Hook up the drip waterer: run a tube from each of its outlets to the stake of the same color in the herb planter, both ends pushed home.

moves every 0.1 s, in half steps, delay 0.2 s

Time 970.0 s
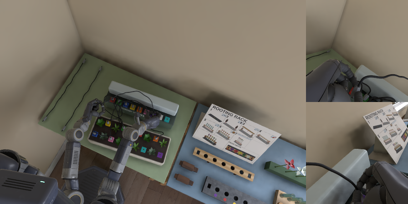C569 R528832358510561579599494492000t519540604i520552605m506545563r490542556l478541551e468825250 L456809358579548538544500410002t519466606i519443607m507455562r490457556l478458551e429796237

R504530496496486502500
R504528498496506502500
R504526498496516502500
hold
hold
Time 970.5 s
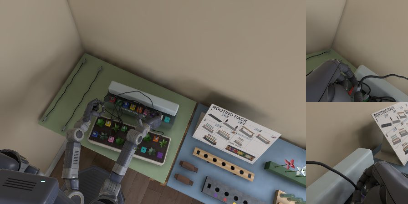C569 R528832358501562579600494503000t519540604i520552606m506545563r490543556l478542551e470825249 L456809358579548538543500410002t519466606i519443607m507455562r490457556l478458551e429796237

hold
R502534498496512502500
R502538498496520502500
R502540496494506501500
R504532494496486502500
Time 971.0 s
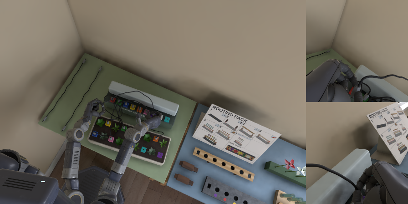C569 R528832358507561579600494495000t519540604i520552606m506545563r490543556l478542551e469825250 L456809358579548538543500410002t519466606i519443607m507455562r490457556l478458551e429796237

R505530492496476502500
R503526494496478502500
R501524494496496502500
R501522494496514502500
R500522496496514500500
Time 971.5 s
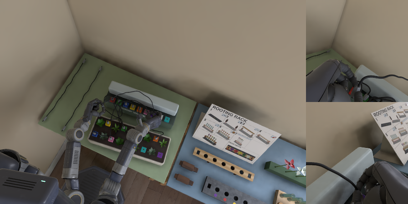C569 R528833359499561579600494505000t519540604i520552606m506545563r490543556l478542551e470825249 L456809358579548538543500410002t519466606i519443607m507455562r490457556l478458551e429796237

hold
R503522494496502502500
hold
hold
R503514494t503525481i506475480
